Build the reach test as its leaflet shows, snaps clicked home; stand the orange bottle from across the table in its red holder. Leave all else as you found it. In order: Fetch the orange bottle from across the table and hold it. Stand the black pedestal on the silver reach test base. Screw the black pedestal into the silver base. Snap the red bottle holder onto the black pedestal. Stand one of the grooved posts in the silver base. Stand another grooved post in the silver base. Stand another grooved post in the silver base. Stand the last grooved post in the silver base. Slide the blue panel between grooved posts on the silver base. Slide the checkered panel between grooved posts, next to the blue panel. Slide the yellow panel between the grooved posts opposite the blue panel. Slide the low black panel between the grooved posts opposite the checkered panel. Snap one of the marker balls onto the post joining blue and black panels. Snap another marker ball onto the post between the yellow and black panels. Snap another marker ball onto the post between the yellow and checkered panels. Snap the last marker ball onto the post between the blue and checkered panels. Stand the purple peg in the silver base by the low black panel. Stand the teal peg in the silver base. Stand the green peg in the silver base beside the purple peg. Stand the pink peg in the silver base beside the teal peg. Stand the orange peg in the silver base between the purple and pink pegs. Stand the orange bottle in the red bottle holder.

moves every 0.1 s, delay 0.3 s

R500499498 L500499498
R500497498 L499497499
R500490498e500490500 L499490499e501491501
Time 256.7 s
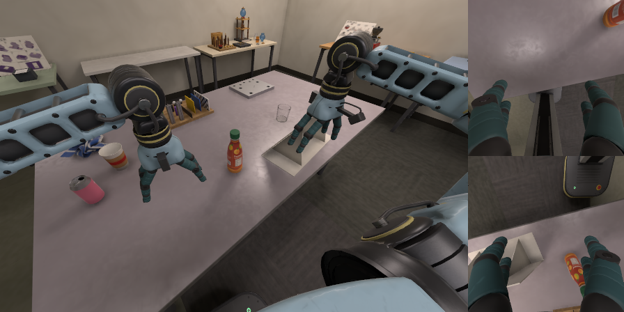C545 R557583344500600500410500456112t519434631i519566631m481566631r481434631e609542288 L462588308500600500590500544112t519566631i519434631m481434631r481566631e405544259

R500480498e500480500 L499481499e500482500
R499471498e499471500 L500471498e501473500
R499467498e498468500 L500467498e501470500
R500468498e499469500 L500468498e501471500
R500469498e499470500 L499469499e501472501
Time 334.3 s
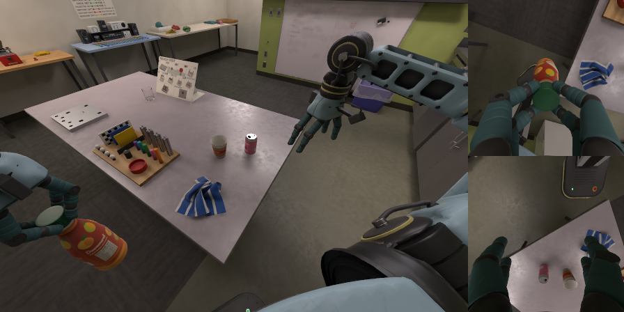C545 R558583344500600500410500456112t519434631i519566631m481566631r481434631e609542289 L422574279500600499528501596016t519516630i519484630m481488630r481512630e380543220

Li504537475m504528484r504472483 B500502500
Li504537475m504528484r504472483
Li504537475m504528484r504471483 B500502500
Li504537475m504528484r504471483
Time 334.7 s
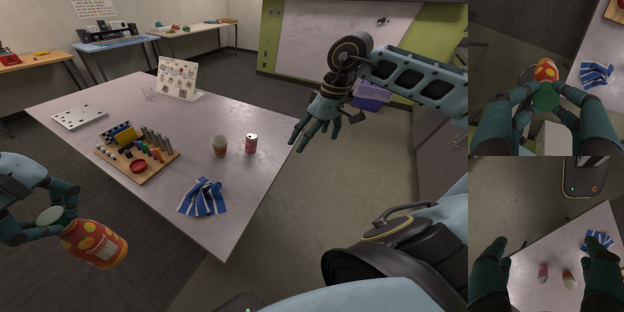C545 R558582344500600500410500456112t519434631i519566631m481566631r481434631e609542289 L422574279500600499528501596016t519516630i519484630m481488630r481512630e379543220

Li504537475m504528484r504472483
Li504537475m504528484r504472483
Li504537475m504528484r504471483
Li504537475m505528484r504471483
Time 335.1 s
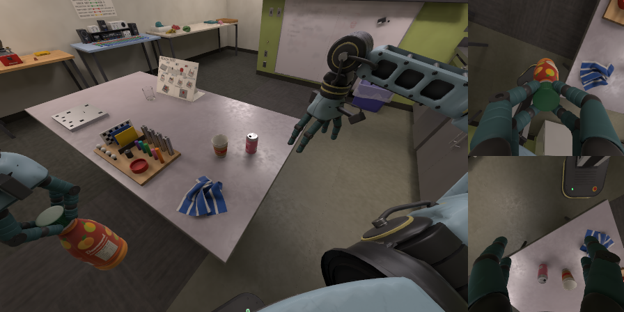C545 R558583344500600500410500456112t519434631i519566631m481566631r481434631e609542289 L422574279500600499528501596016t519516630i519484630m481488630r481512630e379543220

Li504537475m505528484r504471483
Li504537475m505528484r504472483
Li504537475m505528484r504472483
Li504537475m505528484r504471483
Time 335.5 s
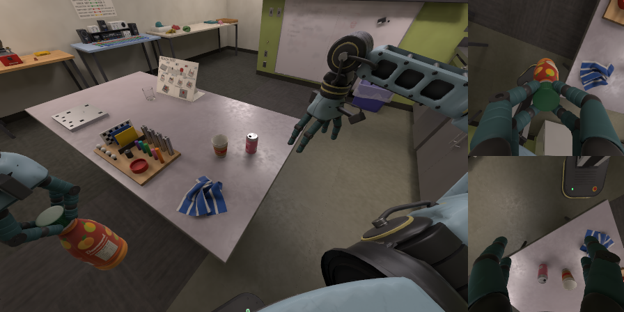C545 R557583344500600500410500456112t519434631i519566631m481566631r481434631e609542289 L422574279500600499528501596016t519516630i519484630m481488630r481512630e379543220

Li504537475m505528484r504471483
Li504537475m505528484r504471483
Li504537475m505528484r504472483
Li504537475m505528484r504472483
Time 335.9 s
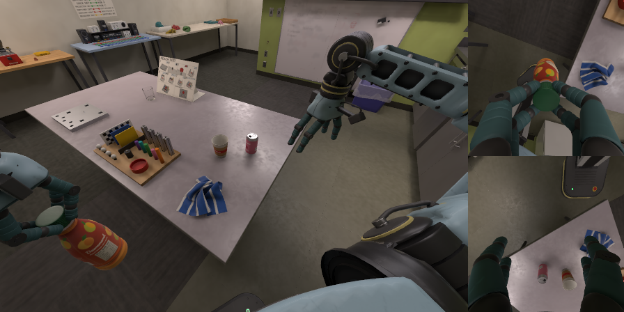C545 R558583344500600500410500456112t519434631i519566631m481566631r481434631e609542289 L422574279500600499528501596016t519516630i519484630m481488630r481512630e379543220

Li504537475m505528484r504471483
Li504537475m505528484r505471483
Li504537475m505528484r505471483
Li504537475m505528484r505471483
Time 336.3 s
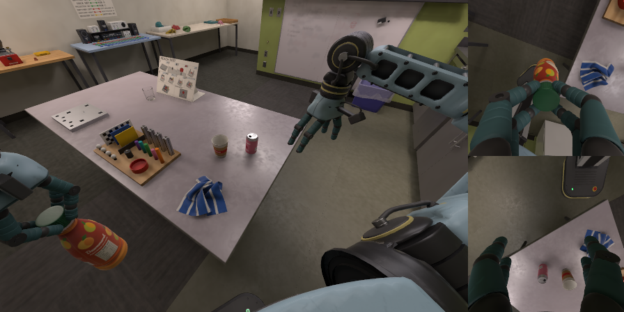C545 R558583344500600500410500456112t519434631i519566631m481566631r481434631e609542289 L422574279500600499528501596016t519516630i519484630m481488630r481512630e379543220

Li504537475m505528484r505471483
Li504537475m505528484r505471483 B501501500
Li504537475m505528484r505471483 B502502499
Li504537475m505528484r505471483 B503504498
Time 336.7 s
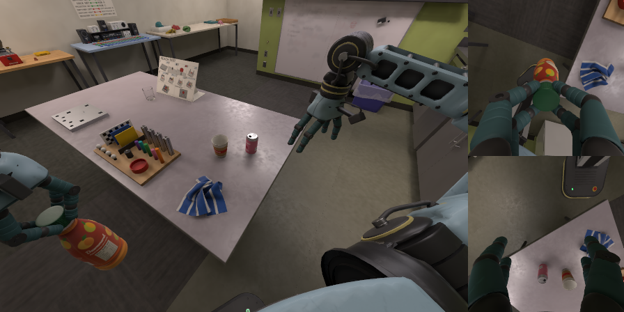C545 R558583344500600500410500456112t519434631i519566631m481566631r481434631e609542289 L422574279500600499528501596016t519516630i519484630m481488630r481512630e379543220

Li504537475m505528484r505471483 B503505498
Li504537475m505528484r505471483 B504506498
Li504537475m505528484r505471483 B505506497
Li504537475m505528484r505471483 B506507497
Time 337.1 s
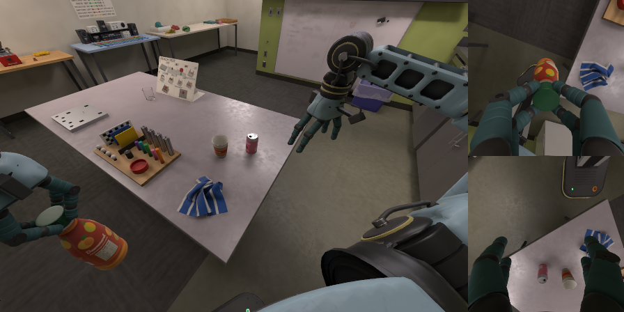C545 R557583344500600500410500456112t519434631i519566631m481566631r481434631e609542289 L422574279500600499528501596016t519516630i519484630m481488630r481512630e379543220

Li504537475m505528484r505471483 B506508497
Li504537475m505528484r505471483 B506509496
Li504537475m505528484r505471483 B506509496
Li504537475m505528484r505471483 B507508496
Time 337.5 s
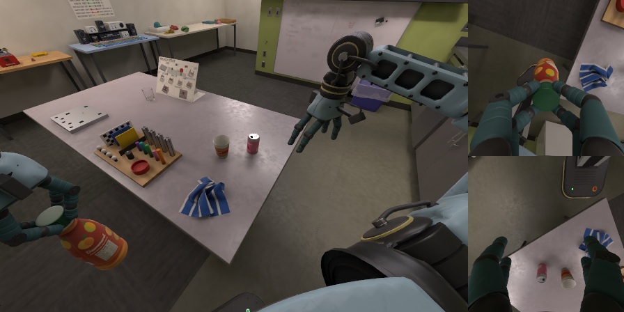C545 R557583344500600500410500456112t519434631i519566631m481566631r481434631e609542289 L422574279500600499528501596016t519516630i519484630m481488630r481512630e379543220

Li504537475m505528484r505471483 B507508497
Li504537475m505528484r505471483 B506508497
Li504537475m505528484r505471483 B505508497
Li504537475m505528484r505471483 B505507497
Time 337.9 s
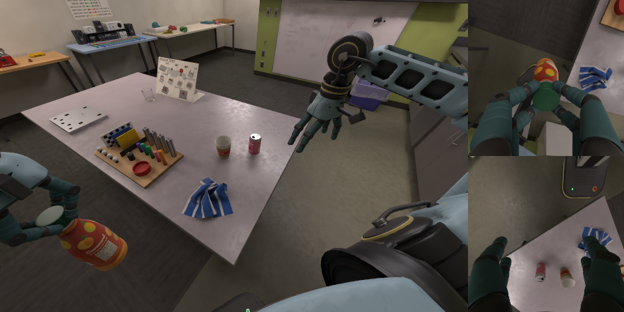C545 R558582344500600500410500456112t519434631i519566631m481566631r481434631e609542289 L422574279500600499528501596016t519516630i519484630m481488630r481512630e379543220

Li504537475m505528484r505471483 B505507497
Li504537475m505528484r505471483 B505506497
Li504537475m505528484r505471483 B504504498
Li504537475m505528484r505471483 B503503499
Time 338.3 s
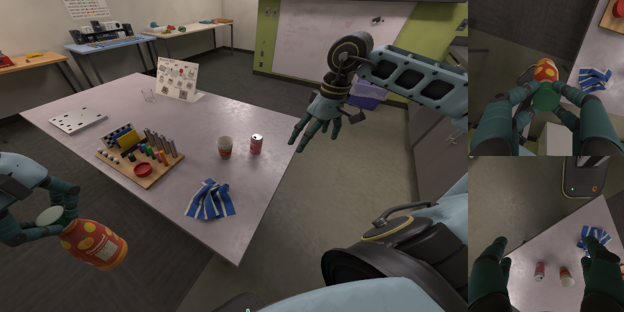C545 R558582344500600500410500456112t519434631i519566631m481566631r481434631e609542289 L422574279500600499528501596016t519516630i519484630m481488630r481512630e380543220

Li504537475m505528484r505471483
Li504537475m505528484r505471483
Li504537475m505528484r505471483 B500501499
Li504537475m505528484r505471483 B501502499
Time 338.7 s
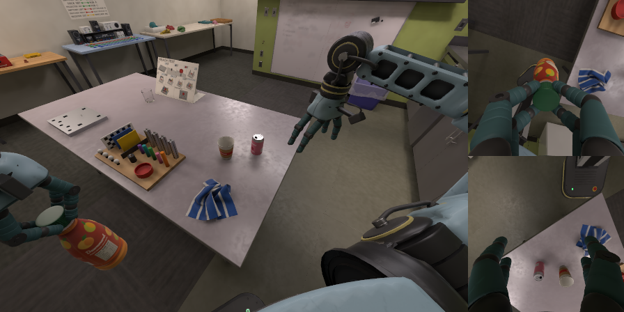C545 R558583344500600500410500456112t519434631i519566631m481566631r481434631e609542288 L422574279500600499528501596016t519516630i519484630m481488630r481512630e380543220

Li504537475m505528484r505471483 B502503499
Li504537475m505528484r505471483 B503504498
Li504537475m505528484r505471483 B504505498
Li504537475m505528484r505471483 B504506498
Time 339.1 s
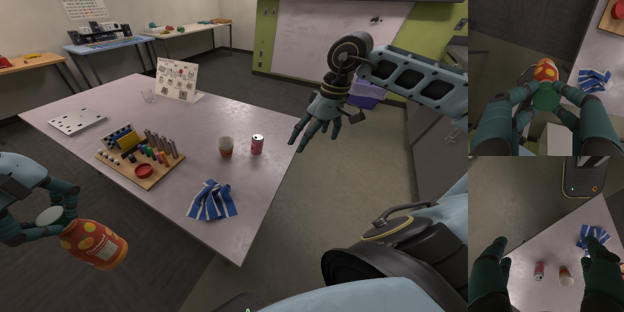C545 R557583344500600500410500456112t519434631i519566631m481566631r481434631e609542289 L422574279500600499528501596016t519516630i519484630m481488630r481512630e379543220

Li504537475m505528484r505471483 B505506497
Li504537475m505528484r505471483 B506507496
Li504537475m505528484r505471483 B506508497
Li504537475m505528484r505471483 B506509497
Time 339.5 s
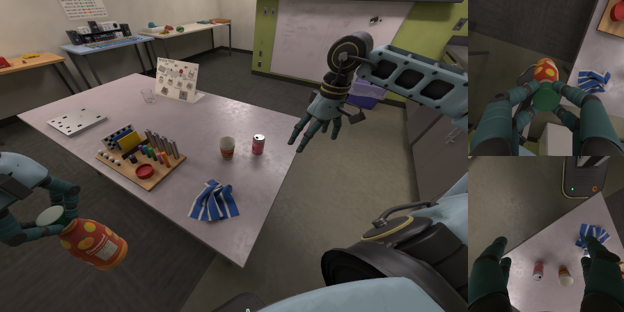C545 R558583344500600499410500456112t519434631i519566631m481566631r481434631e609542288 L422574279500600499528501596016t519516630i519484630m481488630r481512630e380543220

Li504537475m505528484r505471483 B506508496
Li504537475m505528484r505471483 B507508496
Li504537475m505528484r505471483 B506508497
Li504537475m505528484r505471483 B506509497
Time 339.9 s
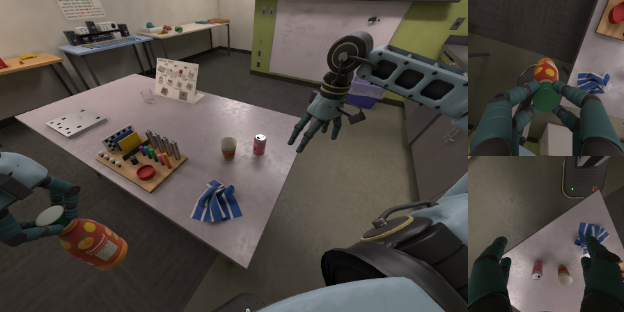C545 R557583344500600500410500456112t519434631i519566631m481566631r481434631e609542289 L422574279500600499528501596016t519516630i519484630m481488630r481512630e380543220

Li504537475m505528484r505471483 B506508496
Li504537475m505528484r505471483 B506507497
Li504537475m505528484r505471483 B505506497
Li504537475m505528484r505471483 B504505498
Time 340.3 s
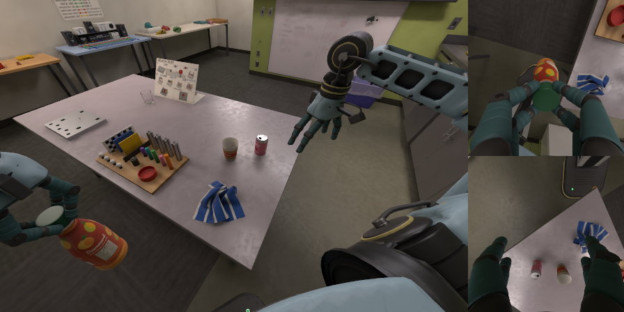C545 R557583344500600500410500456112t519434631i519566631m481566631r481434631e609542288 L422574279500600499528501596016t519516630i519484630m481488630r481512630e380543220

Li504537475m505528484r505471483 B503504498
Li504537475m505528484r505471483 B502504499
Li504537475m505528484r505471483
Li504537475m505528484r505471483
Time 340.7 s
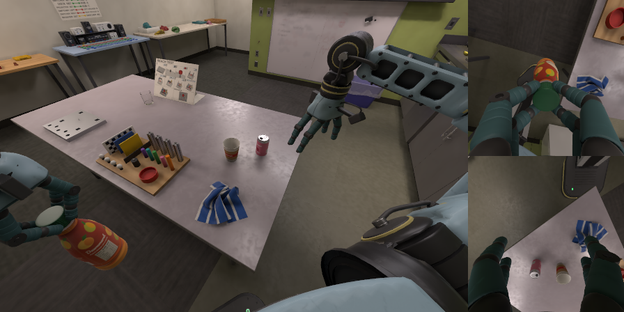C545 R558583344500600500410500456112t519434631i519566631m481566631r481434631e609542288 L422574279500600499528501596016t519516630i519484630m481487630r481512630e380543220

Li504537475m505528484r505471483 B501501499
Li504537475m505528484r505471483 B502502499
Li504537475m505528484r505471483 B502503499
Li504537475m505528484r505471483 B503504498
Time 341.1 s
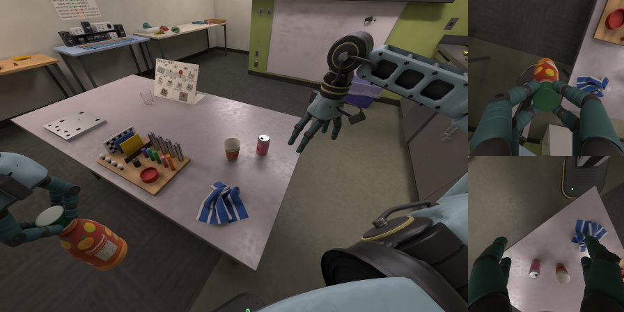C545 R558582344500600500410500456112t519434631i519566631m481566631r481434631e609542289 L422574279500600499528501596016t519516630i519484630m481488630r481512630e379543220

Li504537475m505528484r505471483 B504505498
Li504537475m505528484r505471483 B505506497
Li504537475m505528484r505471483 B505507497
Li504537475m505528484r505471483 B506507497
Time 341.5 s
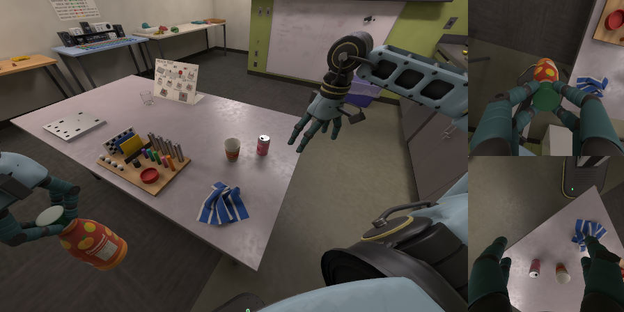C545 R557583344500600500410500456112t519434631i519566631m481566631r481434631e609542289 L422574279500600499528501596016t519516630i519484630m481488630r481512630e379543220

Li504537475m505528484r505471483 B506508497
Li504537475m505528484r505471483 B506508496
Li504537475m505527484r505471483 B506509496
Li504537475m505528484r505471483 B507509496
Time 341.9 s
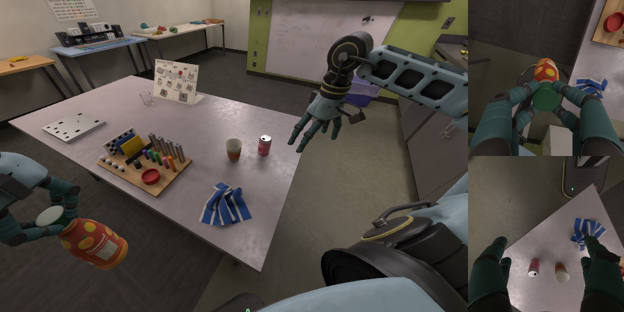C545 R558583344500600500410500456112t519434631i519566631m481566631r481434631e609542289 L422574279500600499528501596016t519516630i519484630m481488630r481512630e380543220

Li504537475m505528484r505471483 B507508497
Li504537475m505528484r505471483 B506507497
Li504537475m505528484r505471483 B505507497
Li504537475m505528484r505471483 B504507497
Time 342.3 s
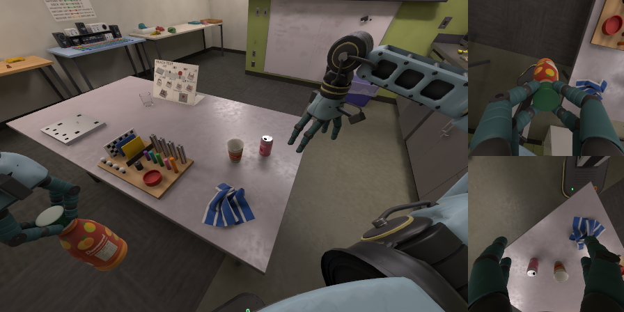C545 R558582344500600500410500456112t519434631i519566631m481566631r481434631e609542289 L422574279500600499528501596016t519516630i519484630m481488630r481512630e379543220

Li504537475m505527484r505471483 B504505498
Li504537475m505528484r505471483 B503504498
Li504537475m505528484r505471483 B502503499
Li504537475m505527484r505471483
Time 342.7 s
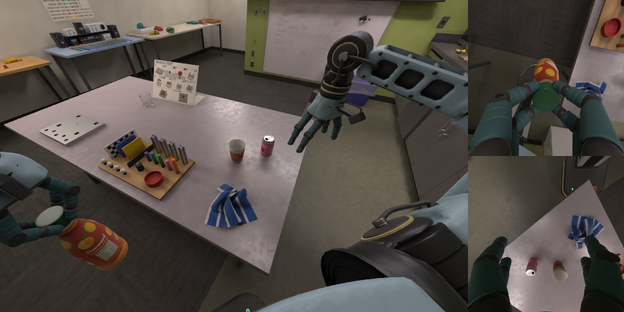C545 R558582344500600500410500456112t519434631i519566631m481566631r481434631e609542289 L422574279500600499528501596016t519516630i519484630m481487630r481512630e379543220

Li504537475m505528484r505471483 B501501500
Li504537475m505528484r505471483
Li504537475m505527484r505471483 B502502499
Li504537475m505527484r505471483 B503503498
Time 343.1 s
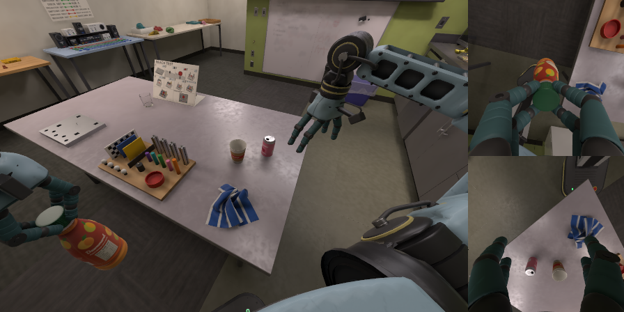C545 R558582344500600500410500456112t519434631i519566631m481566631r481434631e609542288 L422574279500600499528501596016t519516630i519484630m481487630r481512630e380543220

Li504537475m505528484r505471483 B504505498
Li504537475m505528484r505471483 B504506498
Li504537475m505528484r505471483 B504507497
Li504537475m505527484r505471483 B505507496
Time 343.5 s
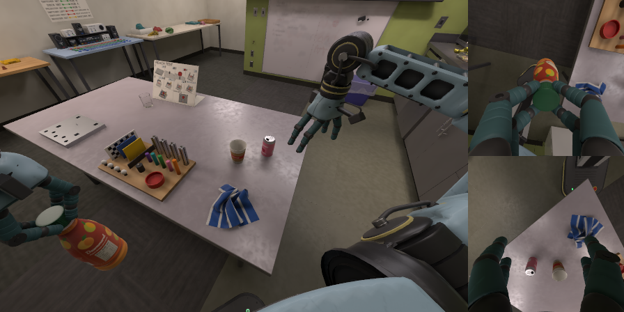C545 R557583344500600500410500456112t519434631i519566631m481566631r481434631e609542289 L422574279500600499528501596016t519516630i519484630m481487630r481512630e379543220

Li504537475m505527484r505471483 B506508497
Li504537475m505528484r505471483 B507508497
Li504537475m505528484r505471483 B507508496
Li504537475m505527484r505471483 B506508496
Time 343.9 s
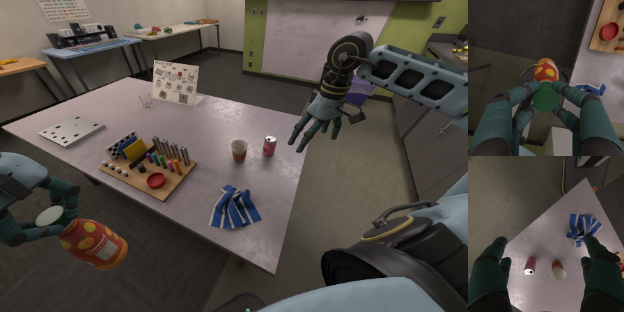C545 R558582344500600500410500456112t519434631i519566631m481566631r481434631e609542289 L422574279500600499528501596016t519516630i519484630m481487630r481512630e380543220

Li504537475m505527484r505471483 B506509497
Li504537475m505528484r505471483 B506508497
Li504537475m505528484r505471483 B506507497
Li504537475m505527484r505471483 B505507497
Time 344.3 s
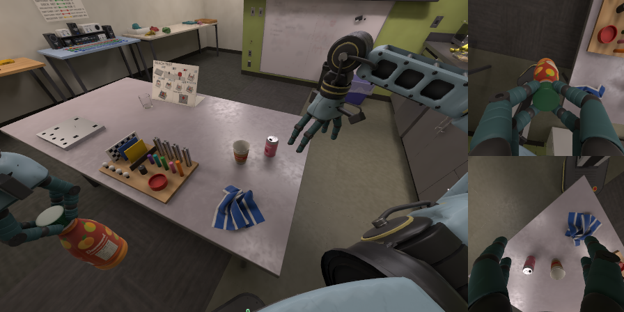C545 R558583344500600499410500456112t519434631i519566631m481566631r481434631e609542288 L422574279500600499528501596016t519516630i519484630m481487630r481512630e380543220

Li504537475m505527484r505471483 B504506497
Li504537475m505527484r505471483 B504505497
Li504537475m505528484r505471483 B503504498
Li504537475m505528484r505471483 B502503499
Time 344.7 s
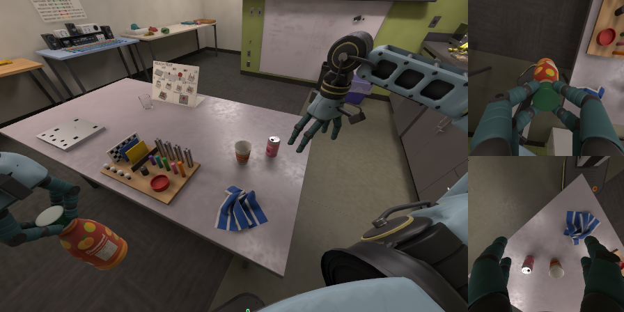C545 R558583344500600500410500456112t519434631i519566631m481566631r481434631e609542289 L422574279500600499528501596016t519516630i519484630m481487630r481512630e380543220

Li504537475m505527484r505471483
Li504537475m505527484r505471483
Li504537475m505527484r505471483 B501501500
Li504537475m505528484r505471483 B502502499
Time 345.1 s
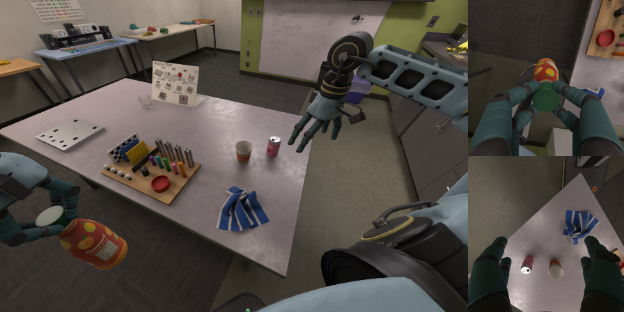C545 R558582344500600500410500456112t519434631i519566631m481566631r481434631e609542288 L422574279500600499528501596016t519516630i519484630m481487630r481512630e380543220

Li504537475m505528484r505471483 B503504498
Li504537475m505527484r505471483 B504505498
Li504537475m505527484r505471483 B504506498
Li504537475m505527484r505471483 B505507497
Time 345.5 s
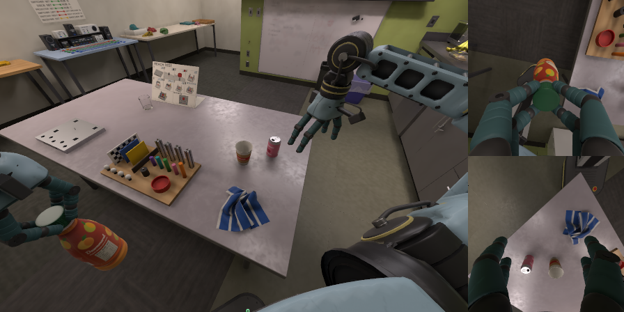C545 R557583344500600500410500456112t519434631i519566631m481566631r481434631e608542289 L422574279500600499528501596016t519516630i519484630m481488630r481512630e379543220

Li504537475m505527484r505471483 B506508496
Li504537475m505527484r505471483 B506508496
Li504537475m505527484r505471483 B506508497
Li504537475m505527484r505471483 B506508497
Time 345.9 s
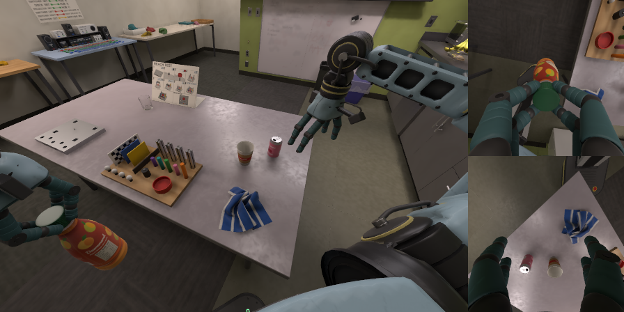C545 R557583344500600500410500456112t519434631i519566631m481566631r481434631e609542289 L422574279500600499528501596016t519516630i519484630m481487630r481512630e380543220

Li504537475m505527484r505471483 B507509496
Li504537475m505527484r505471483 B506508496
Li504537475m505527484r505471483 B506508497
Li504537475m505527484r505471483 B505507497
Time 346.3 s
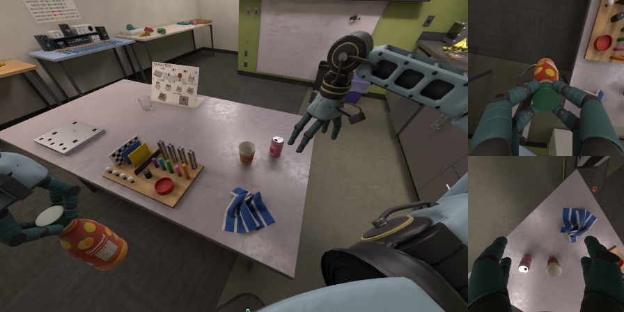C545 R558583344500600500410500456112t519434631i519566631m481566631r481434631e609542289 L422574279500600499528501596016t519516630i519484630m481487630r481512630e380543220

Li504537475m505527484r505471483 B505507497
Li504537475m505527484r505471483 B504506498
Li504537475m505527484r505471483 B504504498
Li504537475m505527484r505471483 B503503498
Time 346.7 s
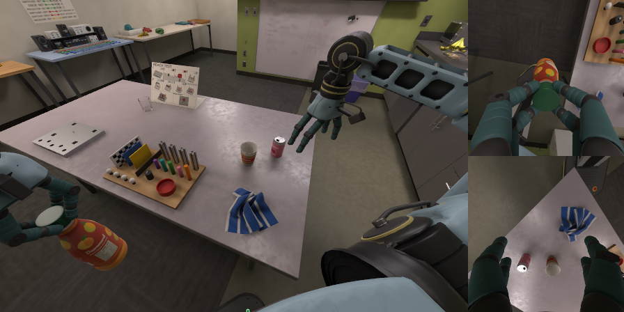C545 R558583344500600500410500456112t519434631i519566631m481566631r481434631e609542288 L422574279500600499528501596016t519516630i519484630m481487630r481512630e379543220

Li504537475m505527484r505471483
Li504537475m505527484r505471483
Li504537475m505527484r505471483 B500501500
Li504537475m505527484r505471483 B501502500
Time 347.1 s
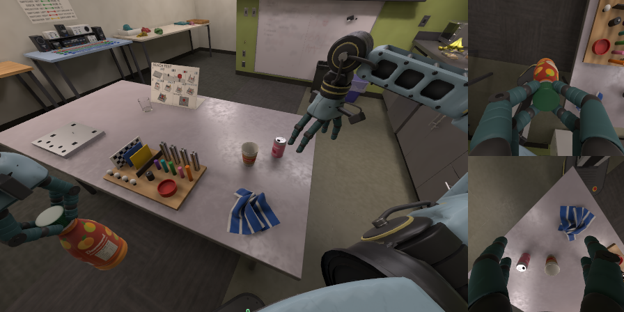C545 R558583344500600500410500456112t519434631i519566631m481566631r481434631e609542288 L422574279500600499528501596016t519516630i519484630m481487630r481512630e379543220

Li504537475m505527484r505471483 B502503499
Li504537475m505527484r505471483 B504504498
Li504537475m505527484r505471483 B504505497
Li504537475m505527484r505471483 B505506497
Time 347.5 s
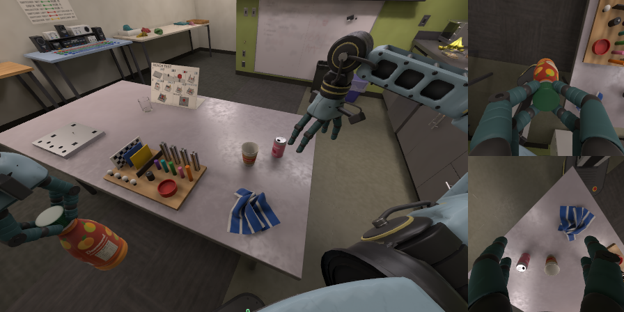C545 R557583344500600500410500456112t519434631i519566631m481566631r481434631e609542289 L422574279500600499528501596016t519516630i519484630m481487630r481512630e379543220

Li504537475m505527484r505471483 B505507497
Li504537475m505527484r505471483 B506508497
Li504537475m505527484r505471483 B506509497
Li504537475m505527484r505471483 B507509497
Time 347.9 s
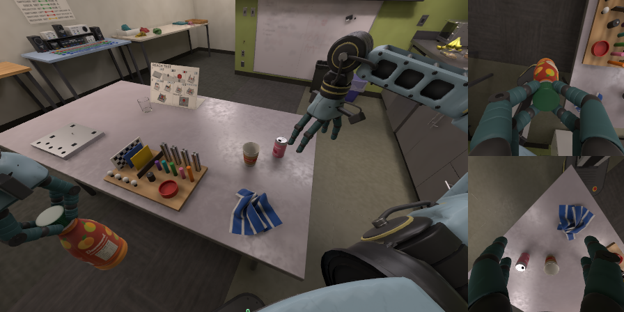C545 R557583344500600500410500456112t519434631i519566631m481566631r481434631e609542288 L422574279500600499528501596016t519516630i519484630m481487630r481512630e380543220

Li504537475m505527484r505471483 B507508496
Li504537475m505527484r505471483 B506508496
Li504537475m505527484r505471483 B506508496
Li504537475m505527484r505471483 B506508497
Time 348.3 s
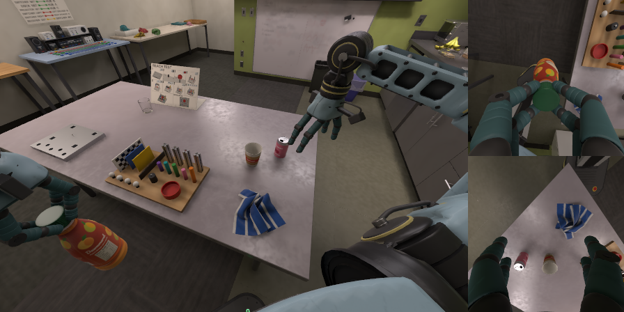C545 R558583344500600500410500456112t519434631i519566631m481566631r481434631e609542289 L422574279500600499528501596016t519516630i519484630m481487630r481512630e380543220

Li504537475m505527484r505471483 B505507497
Li504537475m505527484r505471483 B504506498
Li504537475m505527484r505471483 B504505498
Li504537475m505527484r505471483 B503504498
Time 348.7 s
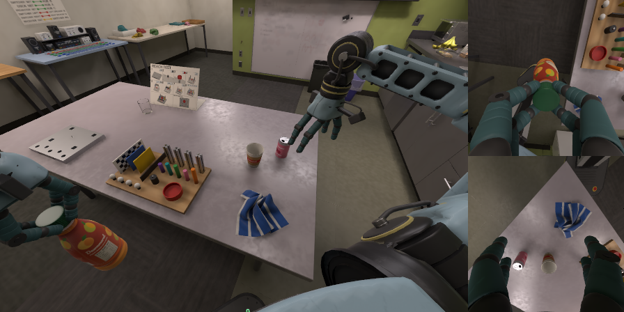C545 R558583344500600500410500456112t519434631i519566631m481566631r481434631e609542288 L422574279500600499528501596016t519516630i519484630m481487630r481512630e379543220

Li504537475m505527484r505471483 B502503498
Li504537475m505527484r505471483 B502502499
Li504537475m505527484r505471483
Li504537475m505527484r505471483 B501501500
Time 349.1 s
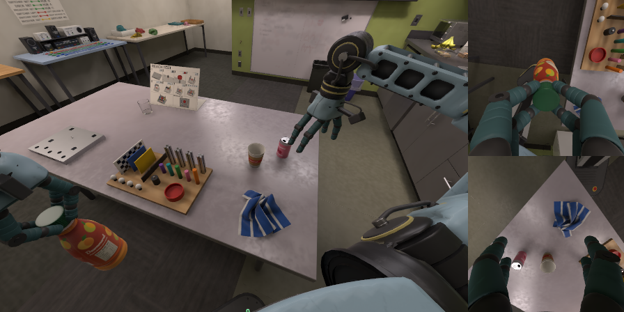C545 R558583344500600500410500456112t519434631i519566631m481566631r481434631e609542289 L422574279500600499528501596016t519516630i519484630m481487630r481512630e380543220

Li504537475m505527484r505471483 B501502499
Li504537475m505527484r505471483 B502503499
Li504537475m505527484r505471483 B503505498
Li504537475m505527484r505471483 B504506498
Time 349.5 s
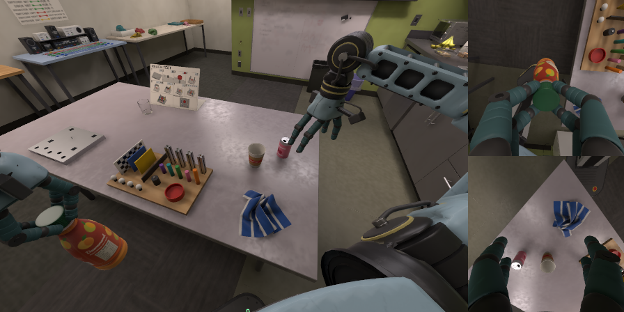C545 R557583344500600500410500456112t519434631i519566631m481566631r481434631e609542288 L422574279500600499528501596016t519516630i519484630m481487630r481512630e379543220

Li504537475m505527484r505471483 B505507497
Li504537475m505527484r505471483 B506507497
Li504537475m505527484r505471483 B506508496
Li504537475m505527484r505471483 B506508496
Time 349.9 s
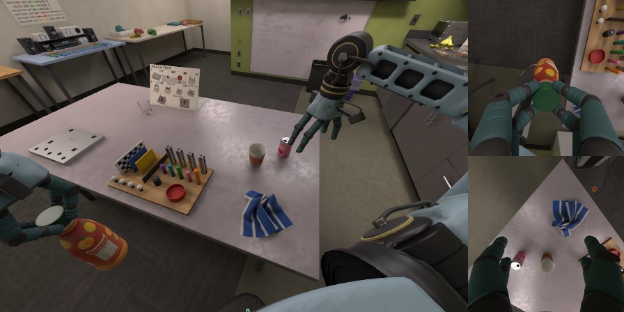C545 R557583344500600500410500456112t519434631i519566631m481566631r481434631e609542289 L422574279500600499528501596016t519516630i519484630m481487630r481512630e380543220

Li504537475m505527484r505471483 B506508497
Li504537475m505527484r505471483 B507508497
Li504537475m505527484r505471483 B507509496
Li504537475m505527484r505471483 B506508496
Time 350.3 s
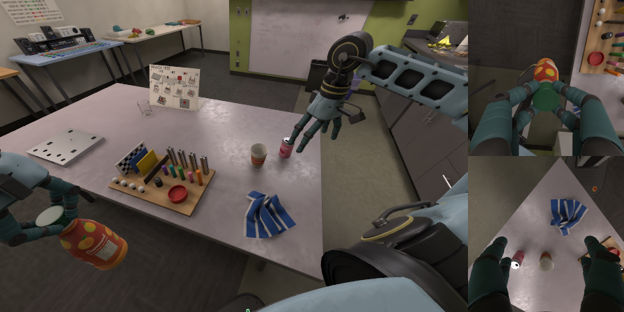C545 R558583344500600500410500456112t519434631i519566631m481566631r481434631e609542289 L422574279500600499528501596016t519516630i519484630m481487630r481512630e379543220

Li504537475m505527484r505471483 B505507497
Li504537475m505527484r505471483 B505507498
Li504537475m505527484r505471483 B505506498
Li504537475m505527484r505471483 B504505498
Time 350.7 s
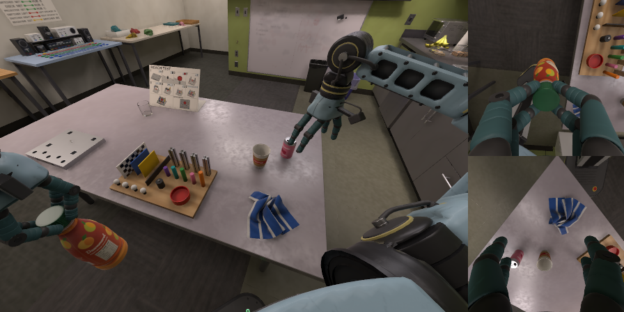C545 R558582344500600500410500456112t519434631i519566631m481566631r481434631e609542288 L422574279500600499528501596016t519516630i519484630m481487630r481512630e380543220

Li504537475m505527484r505471483 B503504498
Li504537475m505527484r505471483
Li504537475m505527484r505471483
Li504537475m505527484r505471483 B500501500
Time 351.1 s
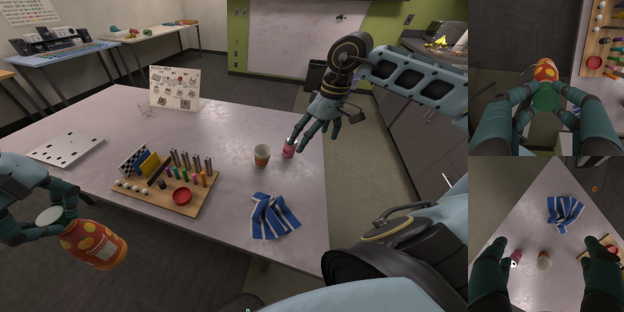C545 R558583344500600500410500456112t519434631i519566631m481566631r481434631e609542288 L422574279500600499528501596016t519516630i519484630m481487630r481512630e379543220

Li504537475m505527484r505471483 B501502499
Li504537475m505527484r505471483 B502502499
Li504537475m505527484r505471483 B503503498
Li504537475m505527484r505471483 B504505498
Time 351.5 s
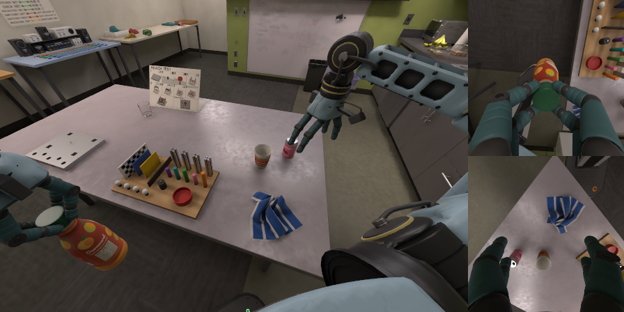C545 R557583344500600500410500456112t519434631i519566631m481566631r481434631e608542289 L422574279500600499528501596016t519516630i519484630m481487630r481512630e379543220

Li504537475m505527484r505471483 B504506497
Li504537475m505527484r505471483 B505507497
Li504537475m505527484r505471483 B506507497
Li504537475m505527485r505471483 B506508497
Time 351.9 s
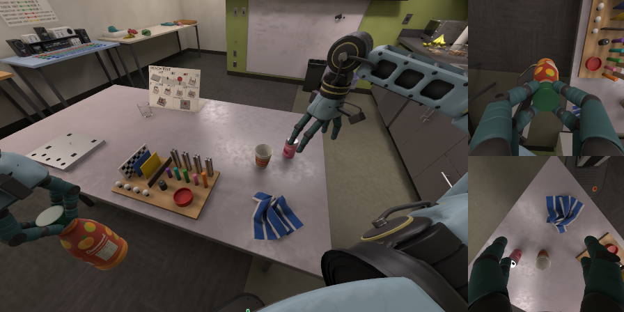C545 R557583344500600500410500456112t519434631i519566631m481566631r481434631e609542288 L422574279500600499528501596016t519516630i519484630m481487630r481512630e379543220

Li504537475m505527485r505471483 B506508497
Li504537475m505527484r505471483 B506509496
Li504537475m505527484r505471483 B507509496
Li504537475m505527484r505471483 B506509496
